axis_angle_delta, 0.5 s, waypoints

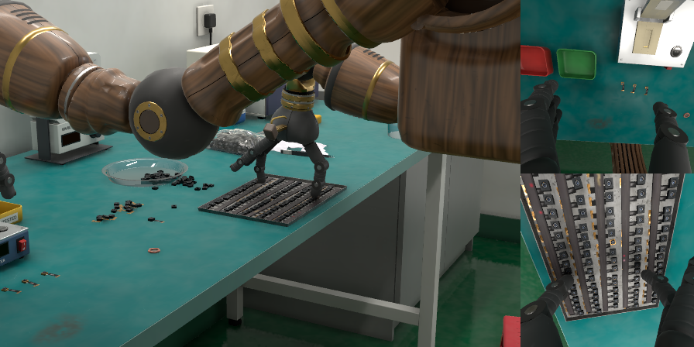R 543 -385 25, 11 -1 -99, 99 1 11, 95, tips 0 -57 144, 23 103 129, 0 55 147, -23 103 129. L 698 238 138, 0 0 -100, 0 -100 0, 126, tips 0 76 145, 23 -74 147, 0 -74 147, -23 -74 147. Camera -157 994 485, 46 -84 -28, -88 -48 0

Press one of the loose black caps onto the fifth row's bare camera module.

right position: -0.1 0.0 -1.5; rotation: 0.21 -0.98 0.03 0.9; gripper: 9.4; thumb: 0.0 0.1 0.2; index: 0.0 0.0 0.0; middle: 0.0 0.0 0.0; ring: 0.0 0.0 0.0
left position: 0.1 -0.1 -0.1; rotation: 0.57 0.82 0.05 0.1
